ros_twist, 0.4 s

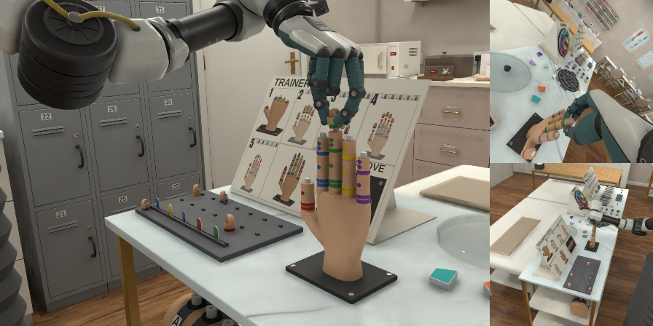R 376 -597 238, -8 -5 -100, -14 -99 6, 9, tips 14 35 124, 24 59 125, 6 60 125, -10 43 56, -22 42 51. Base. Camera -189 -884 331, 76 60 -24, 61 -79 -5

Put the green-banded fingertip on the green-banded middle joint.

twist: {linear: {x: 0.004, y: -0.002, z: 0.004}, angular: {x: -0.02, y: 0.16, z: 0.40}}
gripper: {position: 0.000}
thumb: {thumb_x: 0.000, thumb_y: 0.000, thumb_z: 0.000}
index: {index_x: 0.000, index_y: 0.000, index_z: 0.000}
middle: {middle_x: 0.000, middle_y: 0.000, middle_z: 0.000}
ring: {ring_x: 0.000, ring_y: 0.000, ring_z: 0.000}
little: {little_x: 0.000, little_y: 0.000, little_z: 0.000}
cmd_vel: {linear: {x: 0.000, y: 0.000}, angular: {z: 0.000}}
